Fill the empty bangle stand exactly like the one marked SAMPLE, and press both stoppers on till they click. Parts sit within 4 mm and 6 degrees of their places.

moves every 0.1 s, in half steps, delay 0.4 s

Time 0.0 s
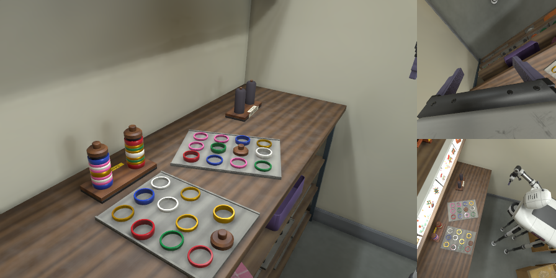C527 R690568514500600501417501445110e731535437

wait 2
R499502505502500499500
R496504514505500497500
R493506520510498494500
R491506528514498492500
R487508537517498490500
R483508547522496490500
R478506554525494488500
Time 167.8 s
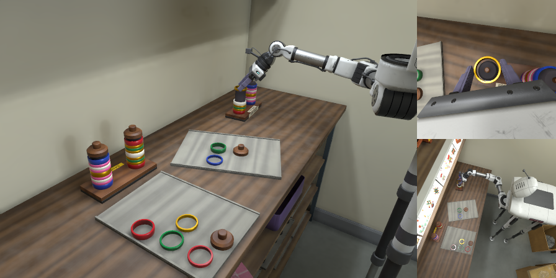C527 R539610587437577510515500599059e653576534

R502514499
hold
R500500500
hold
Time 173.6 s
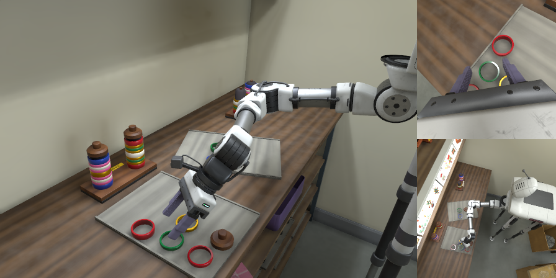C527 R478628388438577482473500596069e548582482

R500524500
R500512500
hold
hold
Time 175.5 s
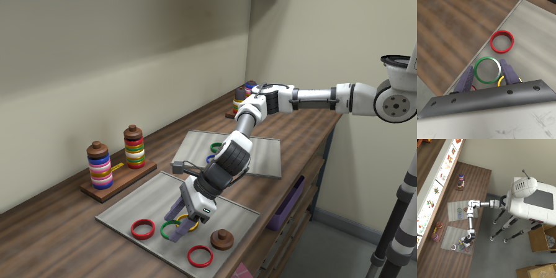C527 R480627392438577483473500596058e550581487

R532480607500508500500
R532480607500506500500e575482578
R532480607501506497500
R532480607501508497500
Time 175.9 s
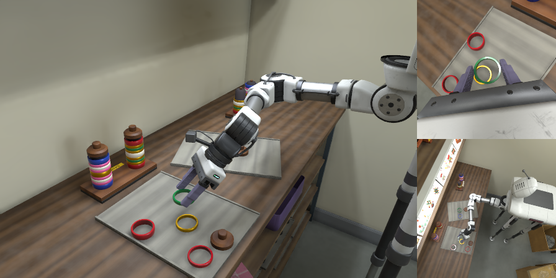C527 R486621412437576485477500597058e558579501

R532482607500508500500
R532482607500506500500
R532480607500506500500
R532480607500508500500
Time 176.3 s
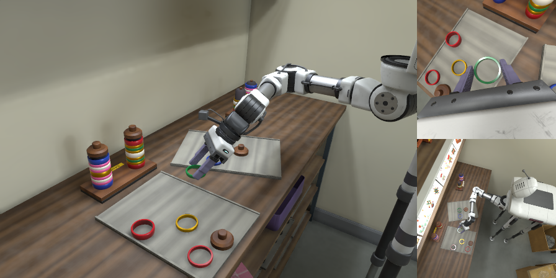C527 R493617435437577488482500598058e574576518

R532480607500508500500
R531480608500506500500
R531480608500506500500
R532480606499508498500
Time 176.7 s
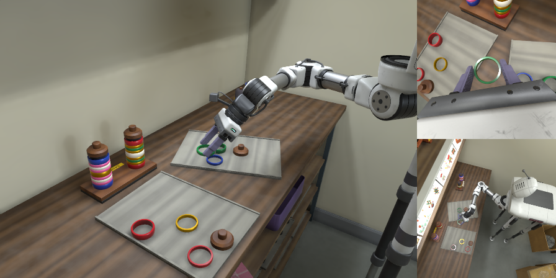C527 R501612461436576492488500599058e600574532

R532482606499508498500e587486510
R532480607500506500500
R532480607500506500500
R532482607500508500500
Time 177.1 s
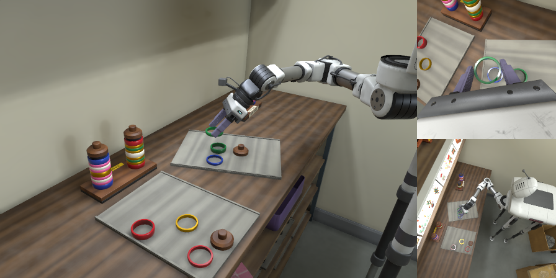C527 R507608481436576495492500600058e616572536

R532482607502508499500
R532480607502508499500
R532482607500506500500
R532486607500506500500
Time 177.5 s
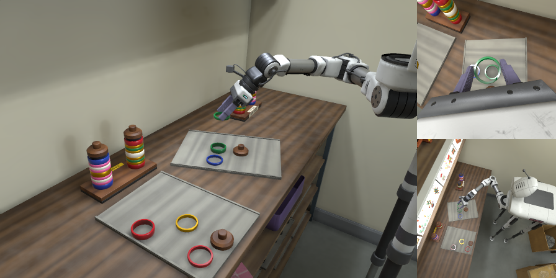C527 R514604504436577498497501600058e634570537

R533490609500508500500
R533494609500508500500
R532496607500508500500
R533500609500508500500
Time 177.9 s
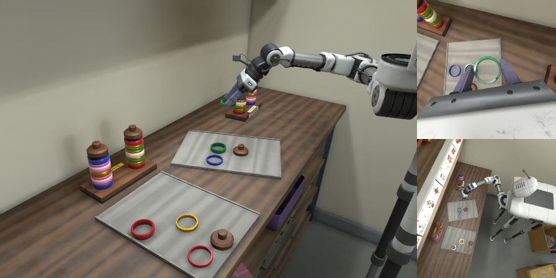C527 R522600531436577502503500600058e649570536

R533502609500508500500
R533504609502508499500
R532504607502506499500
R531506604500506500500
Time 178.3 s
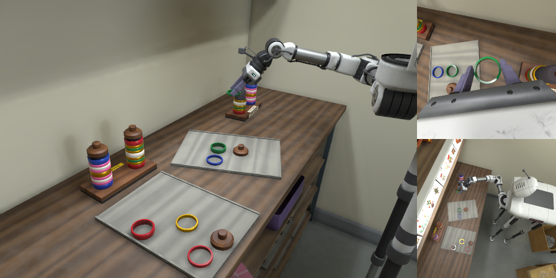C527 R528599551436577505508500600058e653571535

R528504590500506500500
R521502567502506499500
R512502538
R504502516
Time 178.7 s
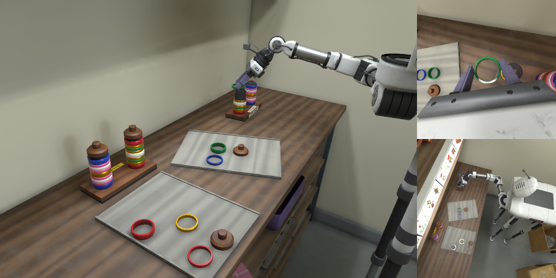C527 R535599575436577508512500599058e654572534

hold
hold
hold
hold
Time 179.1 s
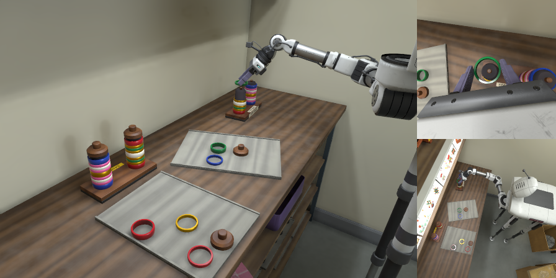C527 R539600587437577510515500599058e652573535

R500516500
R500532500
R500544500
R502548499
R501550497
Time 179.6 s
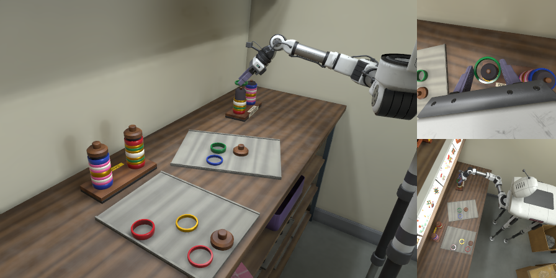C527 R539600587437577510515500599058e652573535

R499548498
R500538500
R500526500
R500510500
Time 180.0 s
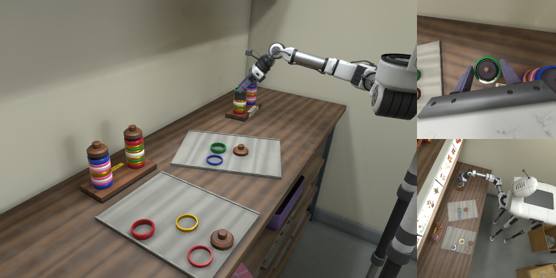C527 R539610587437577510515500599058e653577534

hold
R500500500
hold
R500500500498500501511
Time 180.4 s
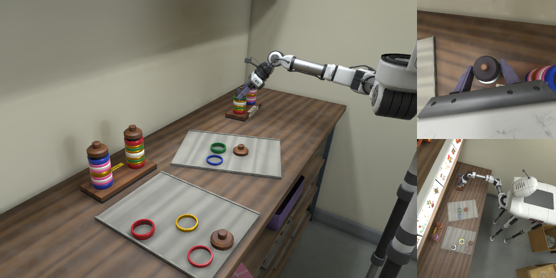C527 R539617587437577510515500599058e653581533

hold
hold
R500500500
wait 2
R500496500
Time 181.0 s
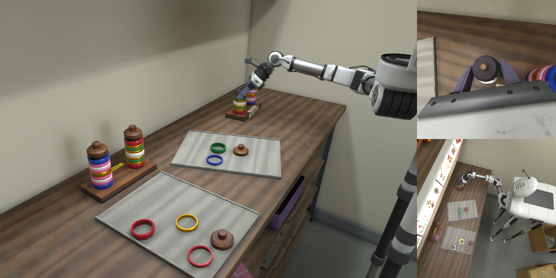C527 R539617587437577510515500599058e653582533

R500476500
R499448498
R497422493
R493412477
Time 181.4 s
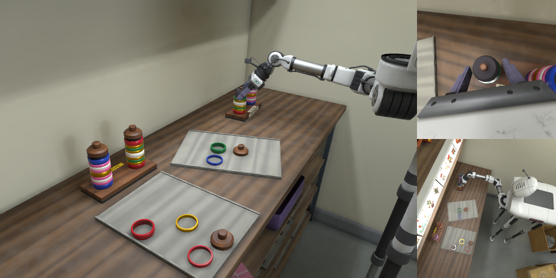C527 R539617587437577510515500599069e653582533

R484430446e507468502
R476460415
R470484400
R471494396500498500500
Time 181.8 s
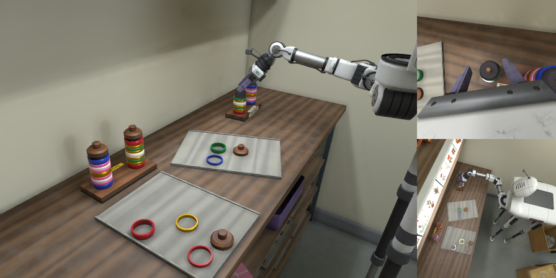C527 R539605586437577510515500599069e653576534

R471500396
R469502396
R469504396
R471504396
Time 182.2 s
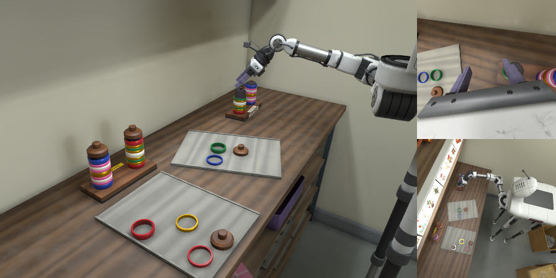C527 R533597567437577510515500599069e655571534

R471506396500498500500
R471510396
R469514396
R469516396
